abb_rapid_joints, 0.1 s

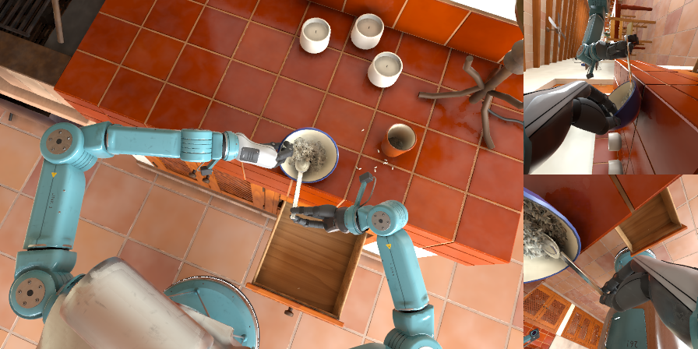R joints 82 61 -59 101 -54 84 -59, 478 -170 920, -21 97 -9, -13 -12 -98, 0, tips 16 36 124, 23 50 126, 4 50 125. L joints 105 25 -86 99 66 -29 -23, 610 -77 956, 68 -31 -67, 17 95 -26, 0, tips 17 -42 123, 23 -55 124, 4 -56 125. Torso joints 156. Camera 305 -156 1857, 24 10 -97, 37 -93 -1
T_ROB_R: MoveAbsJ [81.6,60.6,-59.4,101.3,-54.3,84.3,-58.5], vmax, fine, tool0;
T_ROB_R: g_MoveTo 0.0;
T_ROB_R: Set_thumb [15.9,36.3,124.3];
T_ROB_R: Set_index [22.8,50.0,125.6];
T_ROB_R: Set_middle [4.1,49.6,124.6];
T_ROB_L: MoveAbsJ [105.2,24.9,-85.6,99.1,66.1,-28.8,-23.0], vmax, fine, tool0;
T_ROB_L: g_MoveTo 0.0;
T_ROB_L: Set_thumb [17.0,-42.0,123.4];
T_ROB_L: Set_index [23.4,-55.0,124.4];
T_ROB_L: Set_middle [4.4,-56.5,124.6];
Set_torso [156.5];

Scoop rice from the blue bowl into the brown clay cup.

T_ROB_R: MoveAbsJ [79.5,61.6,-58.6,103.4,-57.3,79.3,-62.4], vmax, fine, tool0;
T_ROB_R: Set_thumb [16.7,54.5,117.4];
T_ROB_R: Set_index [20.5,40.4,121.7];
T_ROB_R: Set_middle [4.6,43.1,120.9];
T_ROB_L: MoveAbsJ [105.1,25.0,-85.6,99.1,66.0,-28.8,-22.9], vmax, fine, tool0;
T_ROB_L: Set_thumb [24.0,-69.9,108.5];
T_ROB_L: Set_index [19.4,-35.9,114.5];
T_ROB_L: Set_middle [4.9,-43.8,117.7];
